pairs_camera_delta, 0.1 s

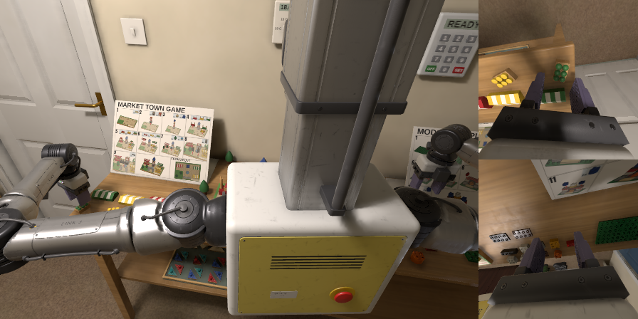R 588 86 828, -1 83 56, 99 11 -13, 51. L -548 130 899, -1 83 56, -87 -28 40, 46. Base. Camera 676, 1 -83 -56

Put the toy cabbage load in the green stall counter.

R: position x=+0 y=+0 z=+0 | L: position x=-5 y=+4 z=+1 rotation rx=+0.0 ry=-0.3 rz=+0.3
